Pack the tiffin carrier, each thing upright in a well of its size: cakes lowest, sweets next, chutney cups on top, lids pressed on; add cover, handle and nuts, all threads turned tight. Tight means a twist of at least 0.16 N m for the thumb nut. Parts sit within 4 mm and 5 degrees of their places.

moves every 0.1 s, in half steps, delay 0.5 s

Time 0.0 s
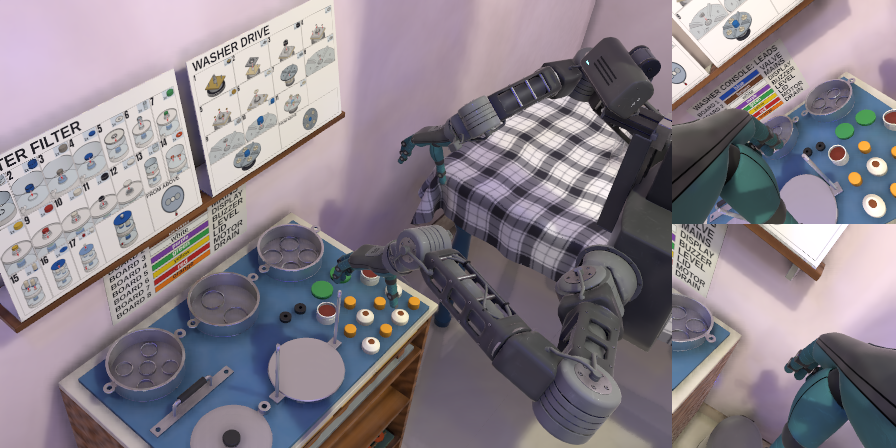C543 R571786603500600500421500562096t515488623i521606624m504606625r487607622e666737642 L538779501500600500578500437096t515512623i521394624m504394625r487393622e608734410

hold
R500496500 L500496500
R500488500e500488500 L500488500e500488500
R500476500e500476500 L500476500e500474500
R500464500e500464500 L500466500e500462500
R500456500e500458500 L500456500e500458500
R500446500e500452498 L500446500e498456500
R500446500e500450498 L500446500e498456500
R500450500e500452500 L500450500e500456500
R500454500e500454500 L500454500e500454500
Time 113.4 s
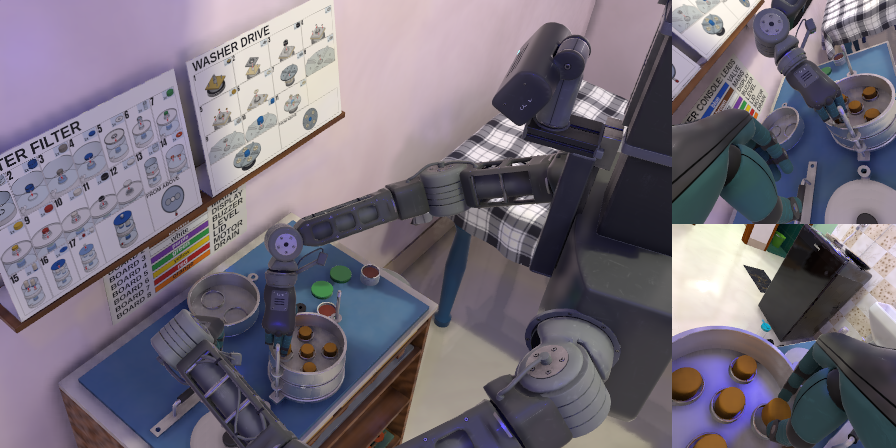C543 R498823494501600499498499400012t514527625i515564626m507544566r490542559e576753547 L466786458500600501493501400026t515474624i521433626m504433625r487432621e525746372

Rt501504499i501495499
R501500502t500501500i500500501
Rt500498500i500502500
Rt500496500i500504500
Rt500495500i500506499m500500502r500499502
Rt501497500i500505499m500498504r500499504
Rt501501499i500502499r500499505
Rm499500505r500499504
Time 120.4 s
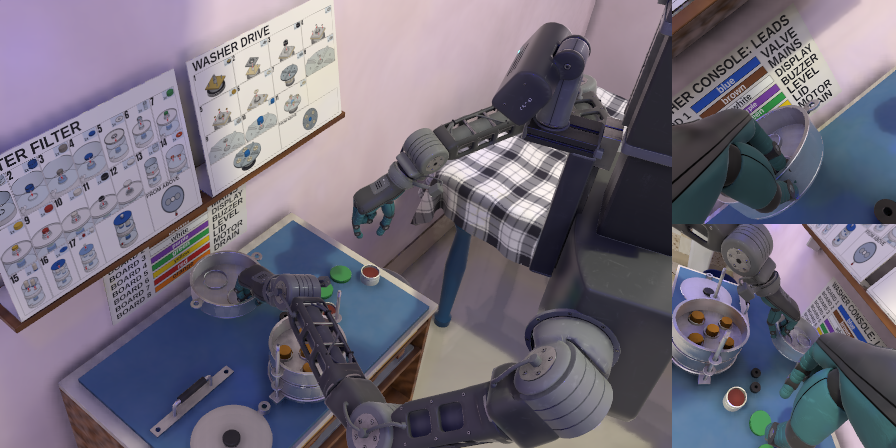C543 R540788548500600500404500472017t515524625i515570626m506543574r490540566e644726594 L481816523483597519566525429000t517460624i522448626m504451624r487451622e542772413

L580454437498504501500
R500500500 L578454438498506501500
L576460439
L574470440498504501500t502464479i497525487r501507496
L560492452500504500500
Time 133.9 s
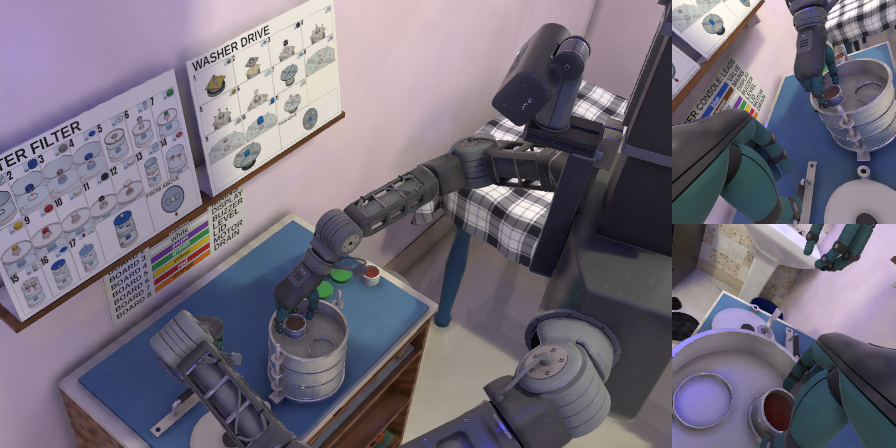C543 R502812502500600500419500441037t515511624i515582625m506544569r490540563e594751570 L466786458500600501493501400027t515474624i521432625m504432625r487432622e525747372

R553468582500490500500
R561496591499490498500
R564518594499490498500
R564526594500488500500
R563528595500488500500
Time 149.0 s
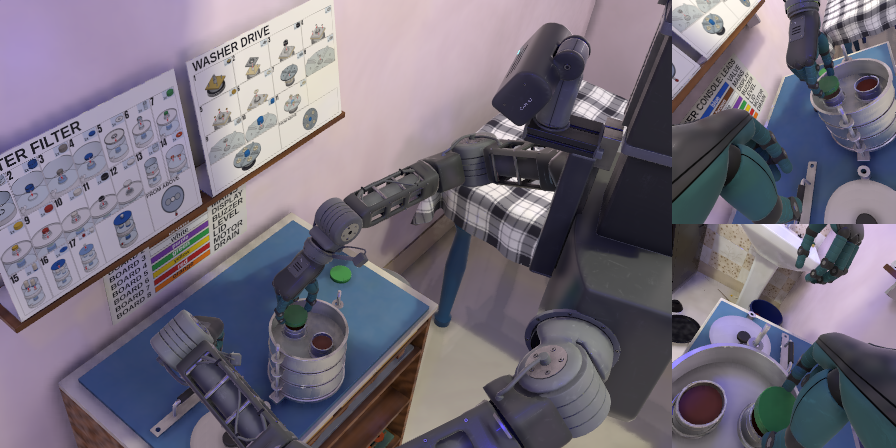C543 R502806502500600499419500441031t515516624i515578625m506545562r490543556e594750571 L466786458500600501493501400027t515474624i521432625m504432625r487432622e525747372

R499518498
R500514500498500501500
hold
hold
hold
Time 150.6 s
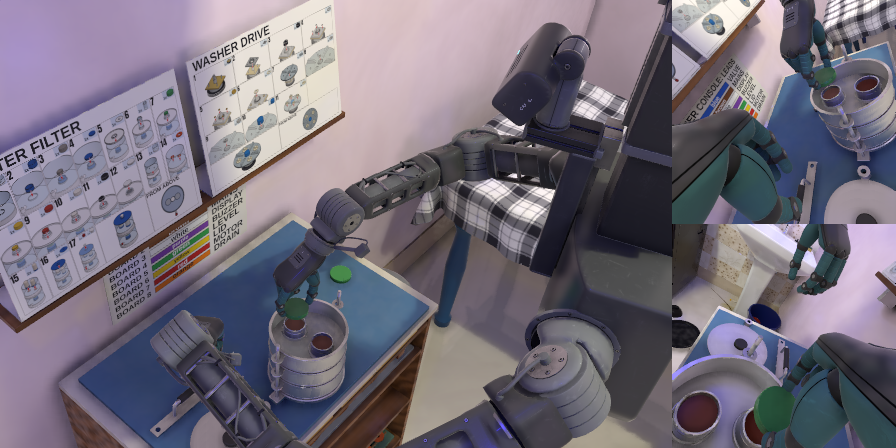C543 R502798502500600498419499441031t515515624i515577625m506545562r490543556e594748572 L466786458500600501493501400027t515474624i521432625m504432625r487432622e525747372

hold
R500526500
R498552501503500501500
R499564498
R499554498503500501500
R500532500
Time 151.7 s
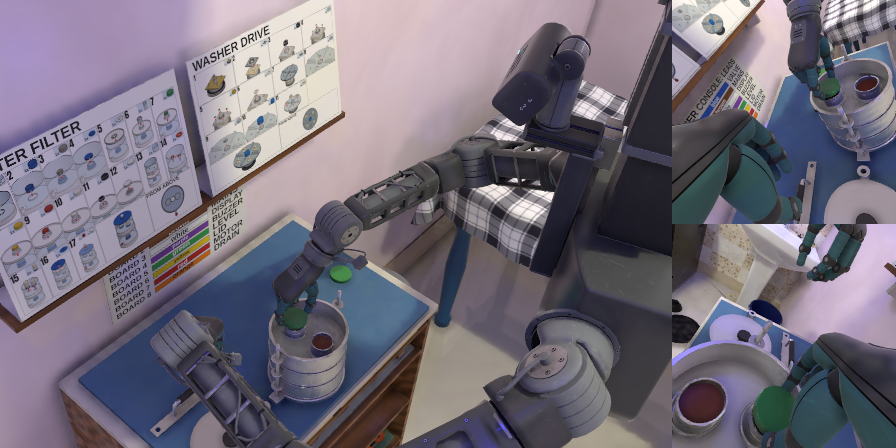C543 R502808502500600500419500441031t515515624i515577625m506545562r490543556e594751570 L466786458500600501493501400027t515474624i521432625m504432625r487432622e525747372

R500516500497500499500
R500514500
R501508502
hold
hold
hold
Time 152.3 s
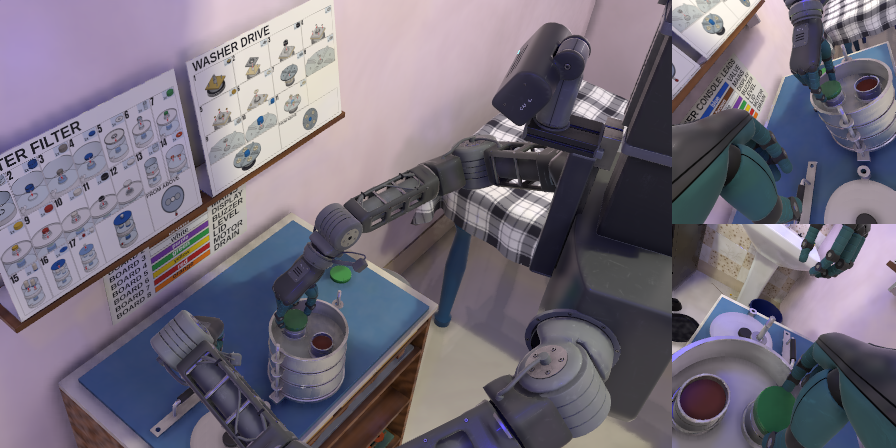C543 R502809502500600500419500441031t514515625i515577625m506545562r490543556e594752570 L466786458500600501493501400027t515474624i521432625m504432625r487432622e525747372

R503490501
R503470501
R501452502 L500500500
R500446500e495474513
R500450500t502517497
R500458500
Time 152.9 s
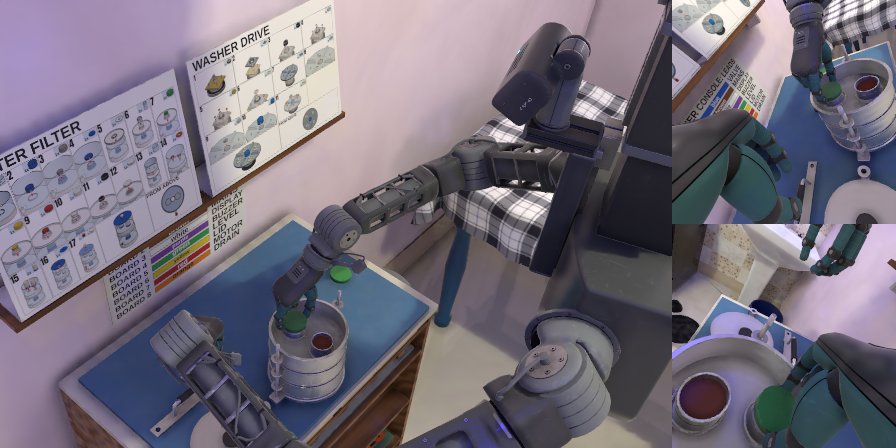C543 R502810502500600499419499441031t514515624i515577625m506545562r490543556e594752570 L466786458500600501493501400027t515474624i521432625m504432625r487432622e525747372

R500476500
hold
hold
hold
hold
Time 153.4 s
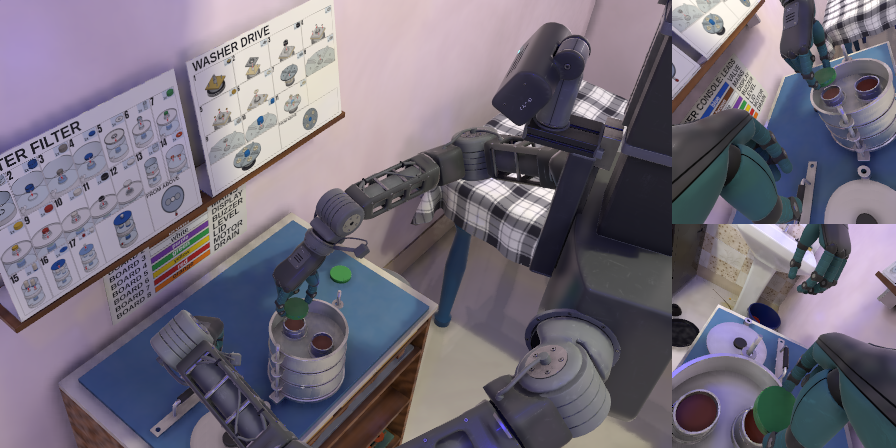C543 R502799503500600499419499441031t514515624i515577625m506545562r490543556e593748572 L466786458500600501493501400027t515474624i521432625m504432625r487432622e525747372

hold
R498500501
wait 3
R500526500502500499500
R499550498
R501560497
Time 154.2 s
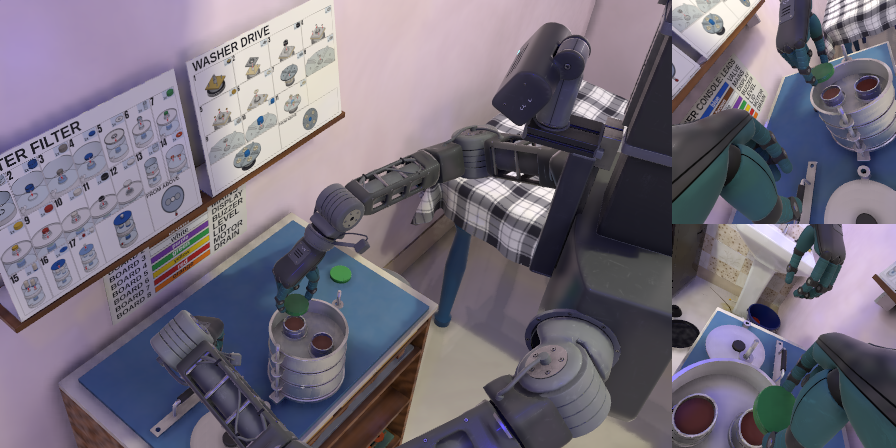C543 R502797503500600499419499441031t514515624i515577625m506545562r490543556e593747573 L466786458500600501493501400027t515474624i521432625m504432625r487432622e525747372

R501552497t503517497
R500532500
hold
hold
hold
hold
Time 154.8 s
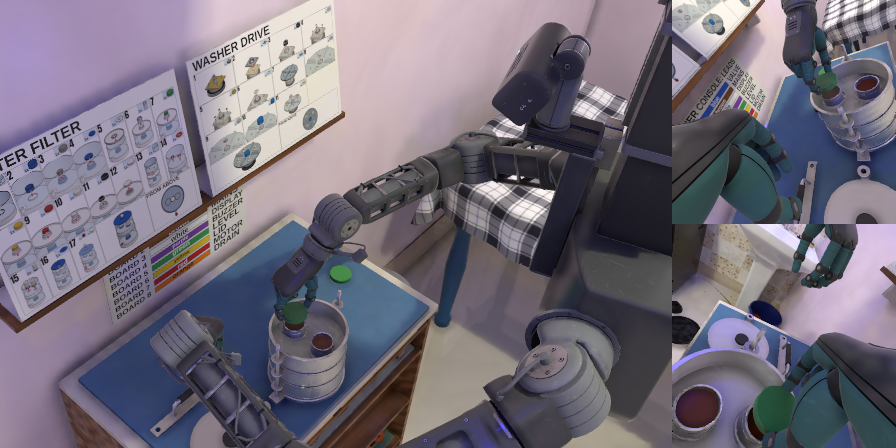C543 R502804502501600499419500441031t514515624i515577625m506545562r490543556e593749571 L466787458500600501493501400027t515474624i521432625m504432625r487432622e525747372

R499510503
R499520503
R501518502
Rt500517497
hold
hold
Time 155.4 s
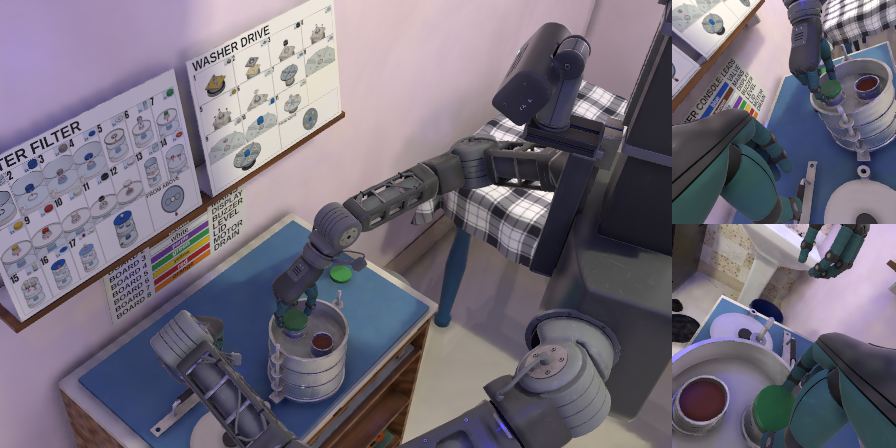C543 R502808502500600499419500441031t516516624i515577625m506545562r490543556e594751570 L466786458500600501493501400027t515474624i521432625m504432625r487432622e525747372

R500498500t500513498i501487498
Rt500504500i500496500
Rt500499500i500501500
R500494500t500497500i500503500
R502474504t500495500i500505500
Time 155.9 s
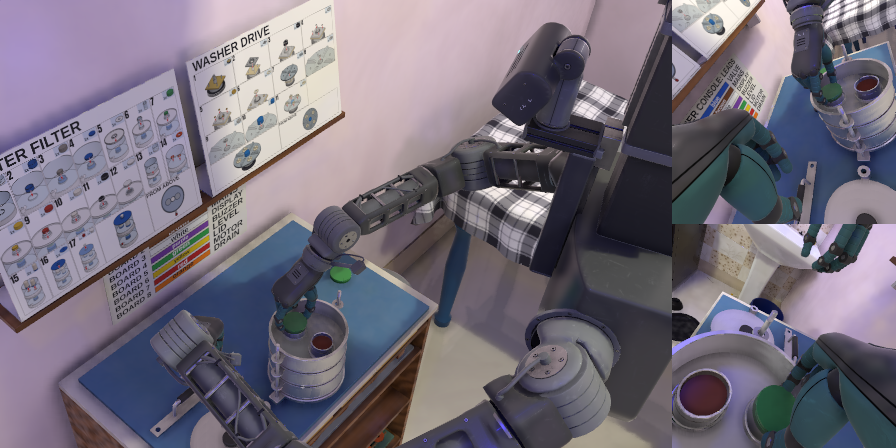C543 R502811503500600500419500441031t515516624i515577625m506545562r490543556e594752570 L466786458500600501493501400027t515474624i521432625m504432625r487432622e525747372

R503452512t500493500i500508500m500499505r500498504
R513446540t500495500i500506500m500498507r500499505
R527458567m500499508r500499505
R536490589i501500500m500500506r500499506e556476550
R538520595m500500505r500499505e561482546
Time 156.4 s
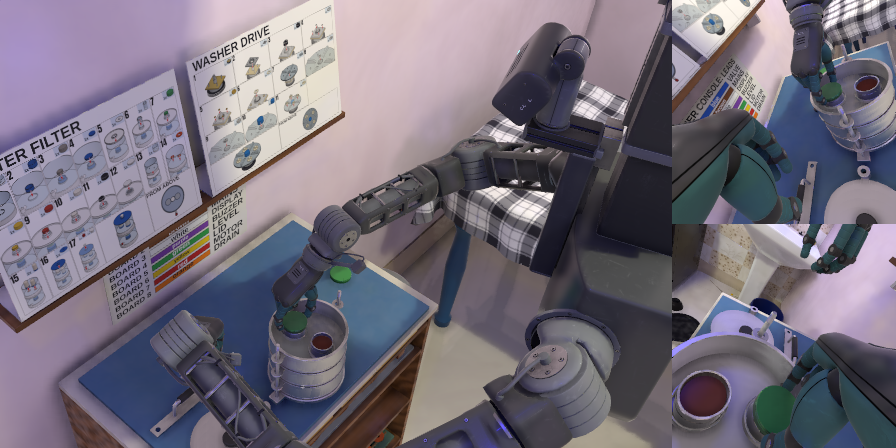C543 R502810503501600499419500441035t515513624i514580625m506545562r490543556e594752570 L466787458500600501493501400027t515474624i521432625m504432625r487432622e525747372

R537536595r500499504
R538540595t500501500
R537538595
R537540595
R535538596
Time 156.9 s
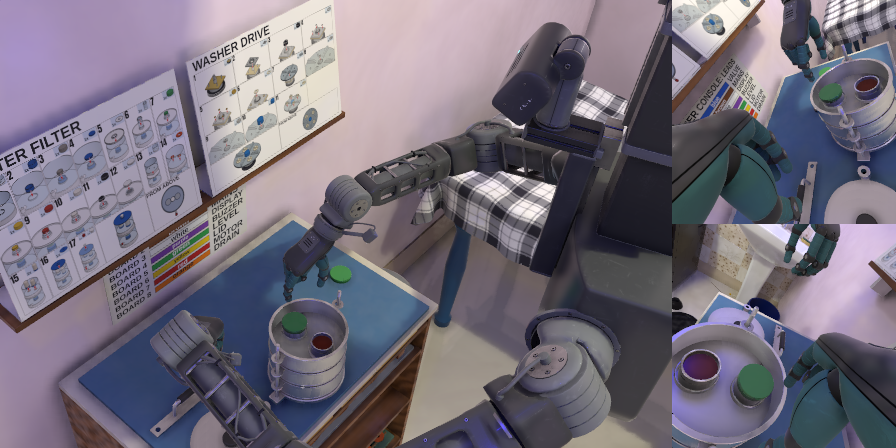C543 R507802518500600500419500441043t515507624i515586625m506544572r490541563e601746578 L466786458500600501493501400027t515474624i521432625m504432625r487432622e525747372

R537540595
R538542593
R534546590
R531560582502500499500e520502502
R527570569
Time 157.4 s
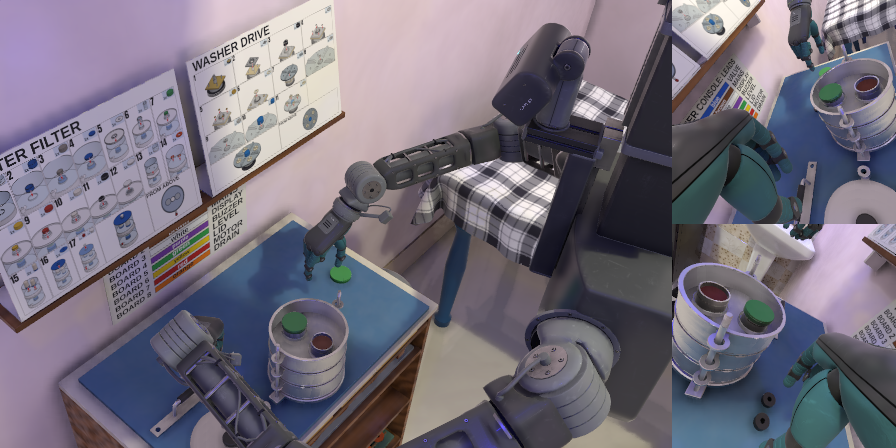C543 R517812542501600499419500441042t515508624i515586625m506543574r490540566e617744586 L466786458500600501493501400027t515474624i521432625m504432625r487432622e525747372

R516570543
R508560518
R502536504
hold
hold
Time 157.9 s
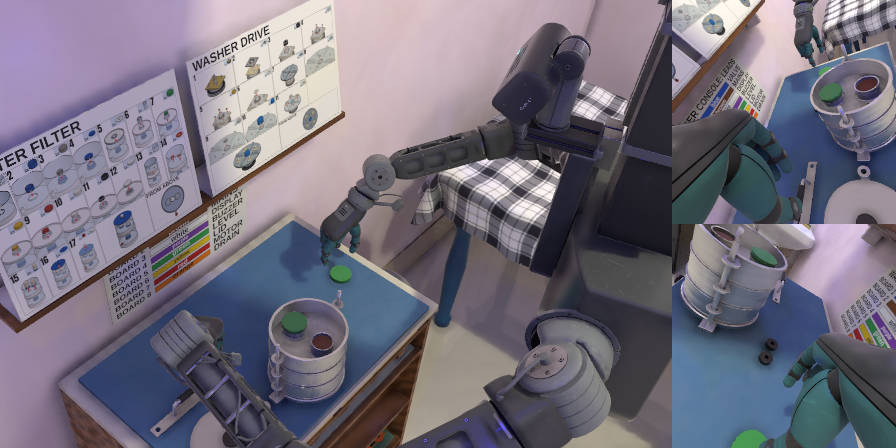C543 R526825565501600500419501441042t515508624i515586625m506543574r490540566e627744588 L466786458500600501493501400027t515474624i521432625m504432625r487432622e525747372

hold
R499518498
R499536498
R501546497
R500538500
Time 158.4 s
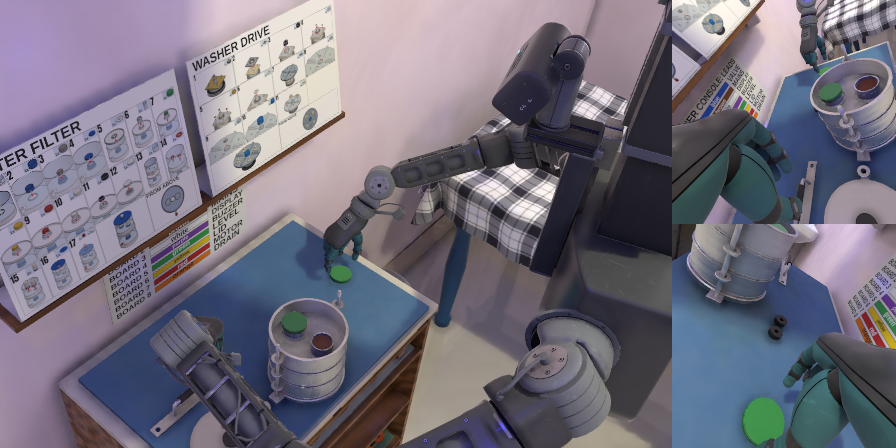C543 R528835569501600500419501441042t515508624i515586625m506543574r490540566e626748586 L466787458500600501493501400027t515474624i521432625m504432625r487432622e525747372

R500524500
hold
hold
hold
Ri499500500
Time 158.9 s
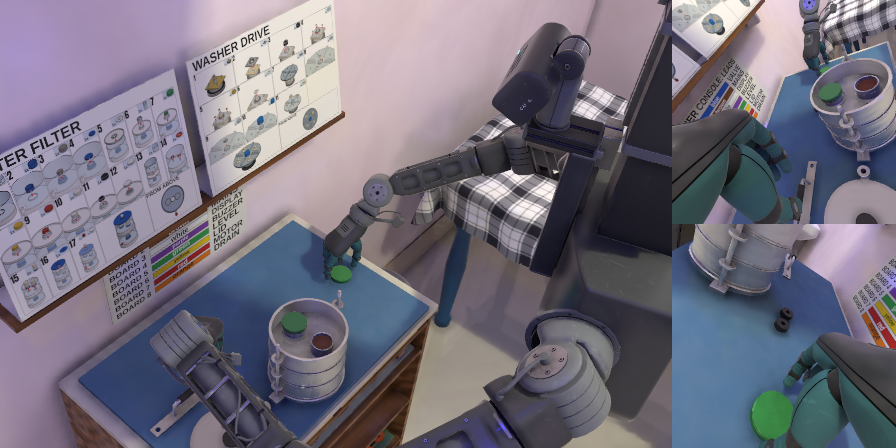C543 R528842568501600500419501441042t515508624i515586625m506543574r490540566e625751584 L466787458500600501493501400027t515474624i521432625m504432625r487432622e525747372

Rt500504500i500495500
hold
Rt500504500i500495500
Rt500504500i500495500
Ri500495500
Rt500503500i500495500
Rt500503500i500495500
R501502502t500504500i500495500
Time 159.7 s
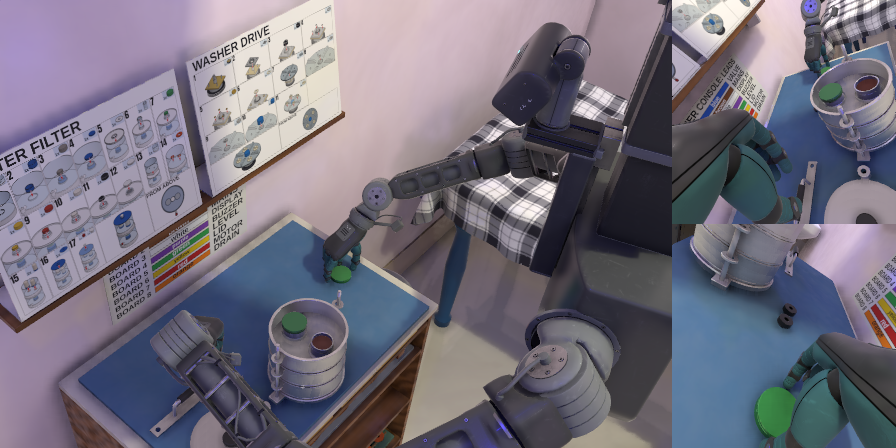C543 R528844568501600500419501441038t515510624i515583625m506543574r490540566e624753583 L466786458500600501493501400027t515474624i521432625m504432625r487432622e525747372

Rt500503500i500496500
Rt501509499i501490499m500500498r500500498
Rt501516497i502483497m500500497r500500497
Rt501516497i502482497m500500497
R502486499t501517497i502480496m500500497r500500497
R502458499m500500497r500500497
R498424501i502481497m500500497
R497402503m500500497r500500497e520446531
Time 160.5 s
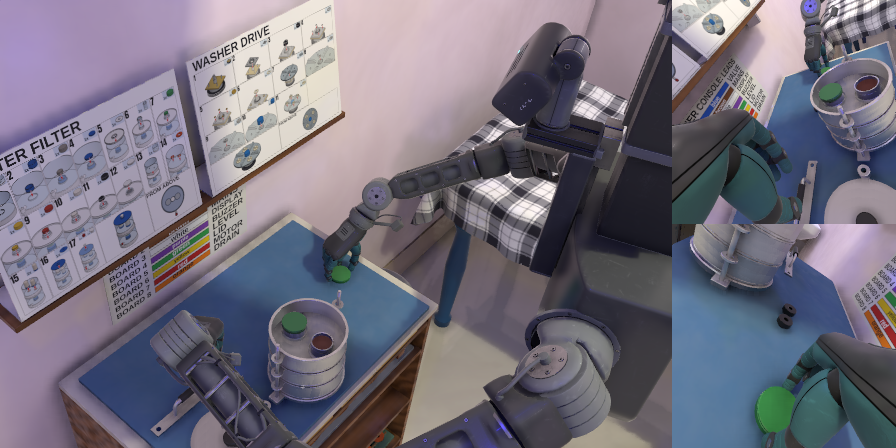C543 R528844569501600500419501441031t515515624i515579626m506543574r490540565e624753583 L466786458500600501493501400027t515474624i521432625m504432625r487432622e525747372

R498390501
R499386498m500500497r500501497
R498388486
R496394469500498500500
R492408447500496500500m500501498r500501499
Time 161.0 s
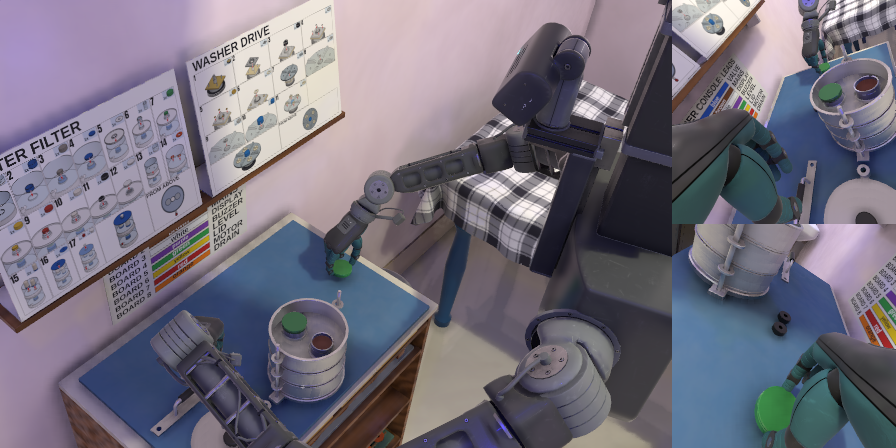C543 R528836569501600500419501441029t515516624i515578625m506544568r490540561e626749586 L466787458500600501493501400027t515474624i521432625m504432625r487432622e525747372

R490430421
R486454402497496499500
R484472392497494499500m500501499r500501499
R485482389500494500500e454510489
R485484389500494500500
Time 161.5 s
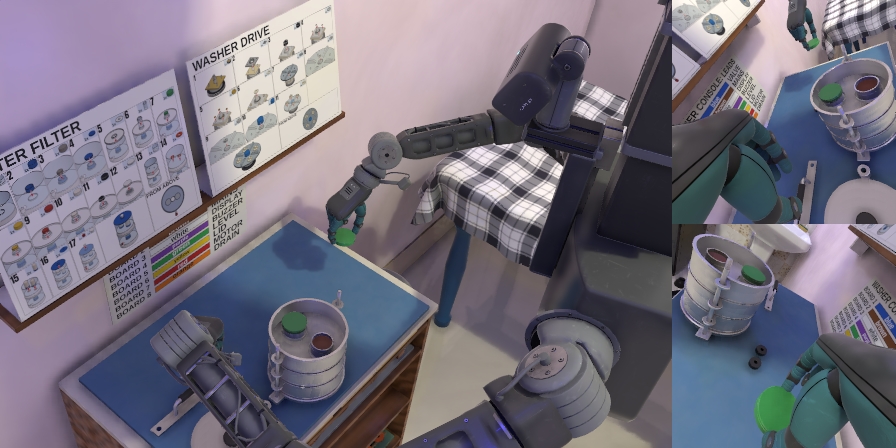C543 R527807566501600501419501441029t515516624i515578625m506544565r490541557e631736592 L466786458500600501493501400027t515474624i521432625m504432625r487432622e525747372

R485482389498494501500
R485482389498494501500
R485484389500494500500
R485484389500494500500
R485486389500494500500
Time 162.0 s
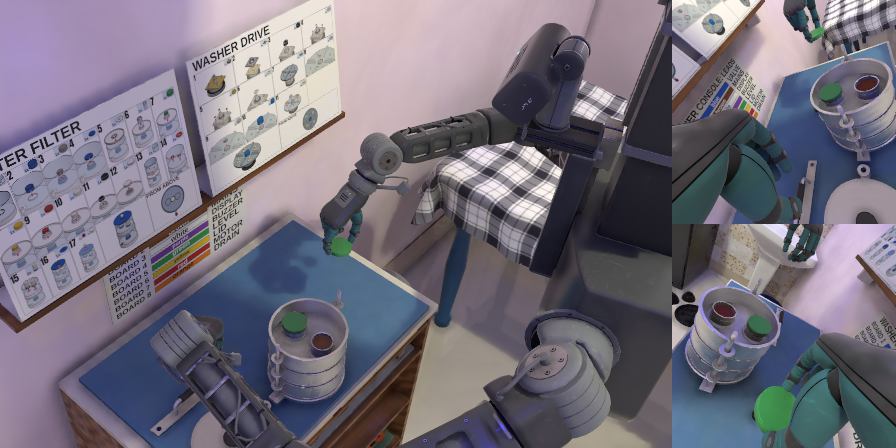C543 R524795542501600500422501438030t515516624i515578625m506545563r490543556e624737591 L466787458500600501493501400027t515474624i521432625m504432625r487432622e525747372

R485492389500494500500
R487514403e440518456
R491548428498498501500
R495570459498498501500
R499572483500498500500
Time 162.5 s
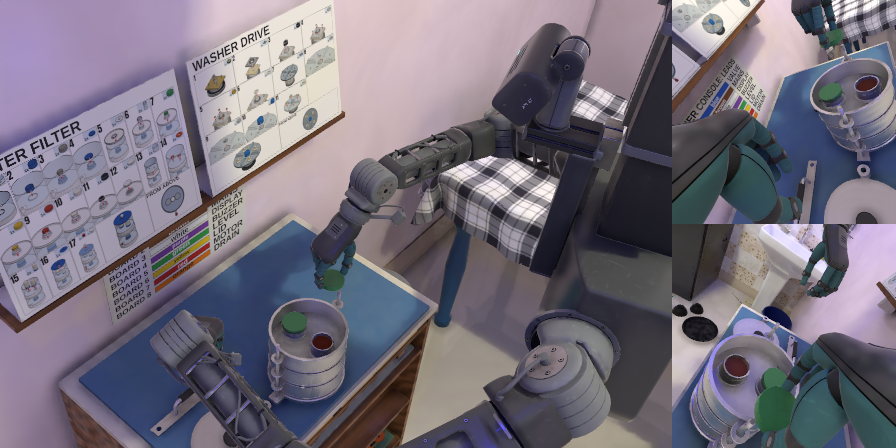C543 R519791513501600500425500434030t515516624i515578625m506545563r490543556e609742584 L466786458500600501493501400027t515474624i521432625m504432625r487432622e525747372

R500552496
R499526503
hold
hold
R500498500
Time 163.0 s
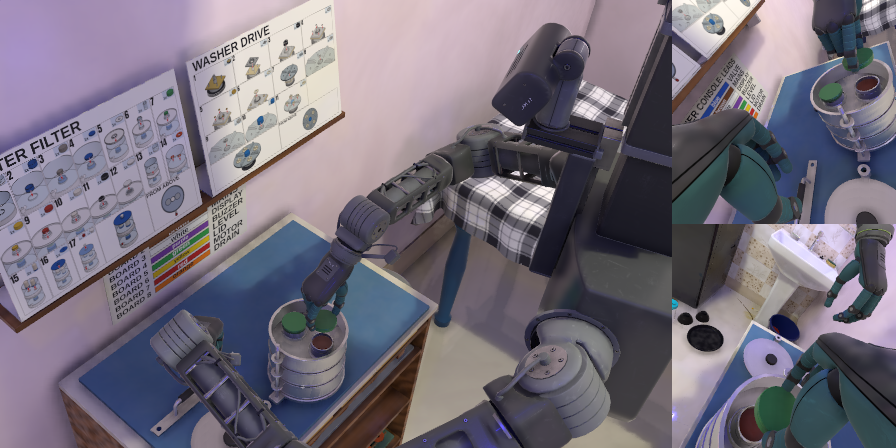C543 R517798492501600499427500431030t515516624i515578625m506545563r490543556e596748574 L466786458500600501493501400027t515474624i521432625m504432625r487432622e525747372

hold
hold
hold
hold
R502512499
R504524498
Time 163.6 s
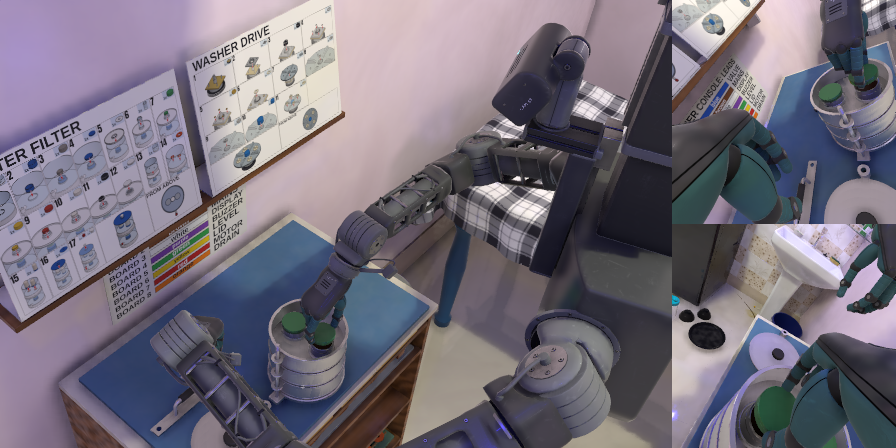C543 R517805491501600500428500431030t515516624i515578625m506545563r490543556e597751573 L466787458500600501493501400027t515474624i521432625m504432625r487432622e525747372

R503522497
hold
Rt502518497
hold
R501500502
R501506502499500503500
R499510503
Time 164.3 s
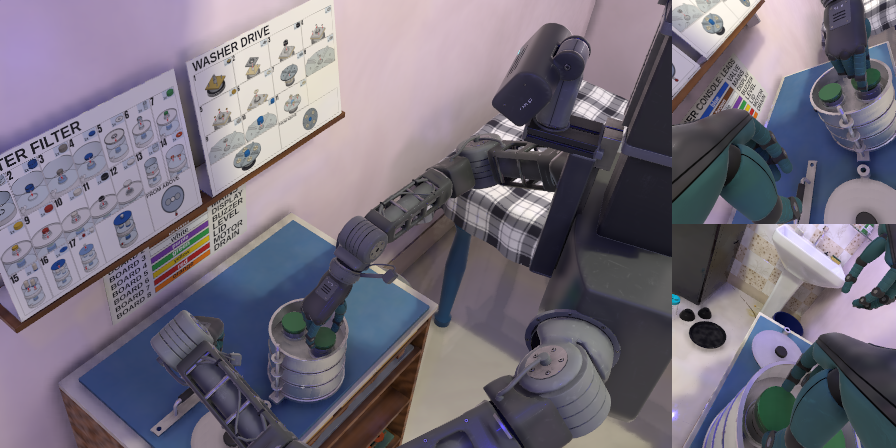C543 R517808491501600500428500431030t515516624i515578625m506545563r490543556e598752572 L466787458500600501493501400027t515474624i521432625m504432625r487432622e525747372

R501514502
R500512500
R500508500
hold
hold
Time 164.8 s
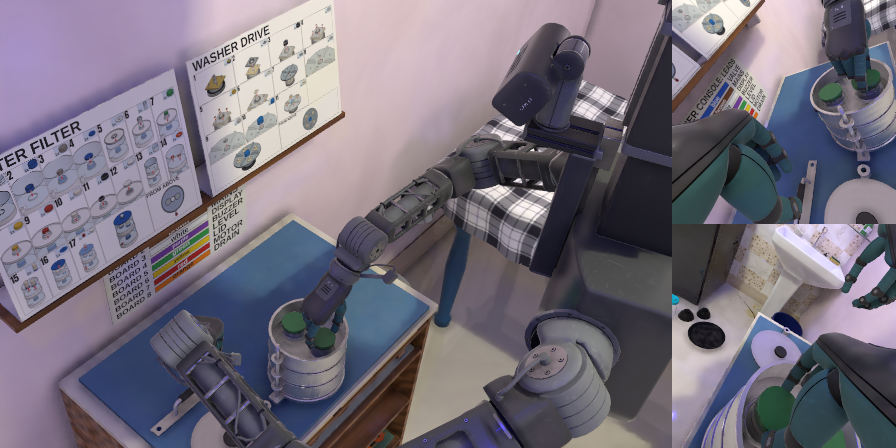C543 R517809491500600499428499431030t516516624i515578625m506545563r490543556e598753572 L466786458500600501493501400027t515474624i521432625m504432625r487432622e525747372

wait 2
R500498500t501509499i501491499 Lt500495500i500504500m500505500r500506500
Rt499500500i500499500
R500496500t500498500i500502500 Lt500495500i500504500m500505500r500506500
R500498500t500496500i500504500 L503500503t500496500i500504500m500505500r500506500
Rt500495500i500506500m500499503r500499502 L519496514500494500500t500496500i500504500m500505500r500506500
R500496500t500495500m500499506r500499505 L540492526500486500500t500496500i500504500m500505500r500506500
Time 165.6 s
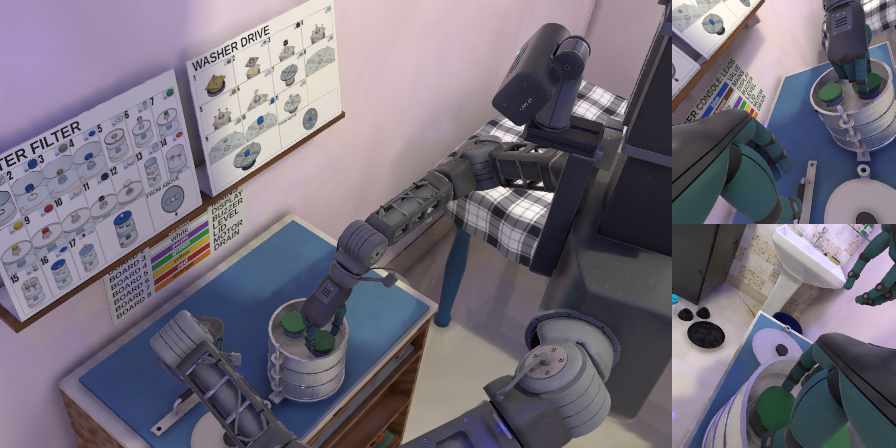C543 R517811491500600499428499431030t516516624i515578625m506545563r490543556e598753572 L466787458500600501493501400027t515474624i521432625m504432625r487432622e525747372

R504476505500502500500t500497500i500502500r500499505 L562500543500478500500t500496500i500504500m500506500r500506500
R506452515500504500500t500499500m500500506r500499506 L578512554500474500500t500495500i500504500m500506500r500506500
R516440543500510500500m500500505r500499505 L586522559500472500500t500495500i500504500m500506500
R526440570500516500500m500499505r500499505 L587522561500470500500t500495500i500504500
R536454589500520500500 L587522561500470500500t500495500i500504500
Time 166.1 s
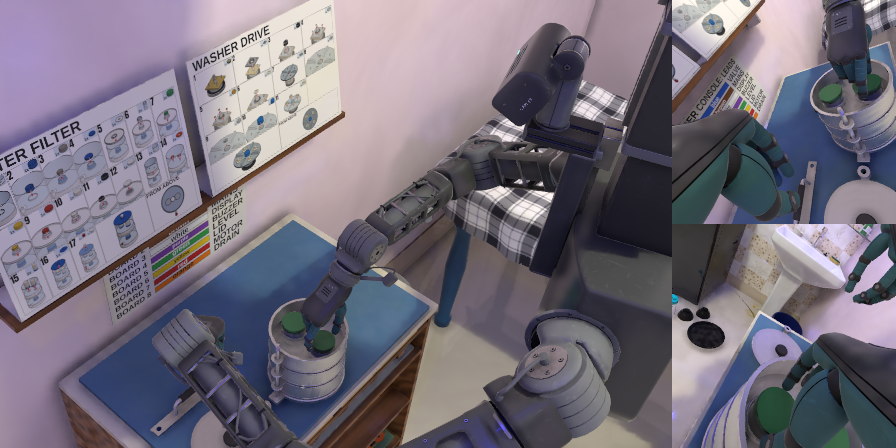C543 R517810491500600499428499431037t516512624i515582626m506545563r490543556e598753572 L467786459500600501494501400013t515467624i521438625m504440625r487442622e526747372

R539468596500522500500e572460552 L587522561502470499500i500505500
R540478598501524497500 L586524559502470499500t500496498i500501499m500502499
R540480598501526497500 L584522558500470500500t501484494i500508497m501505498
R541482600499526498500 L578522556500472500500t502480491i499510495m501506497
R539482601500524500500 L571524550500476500500t501490497i500506498m501503499
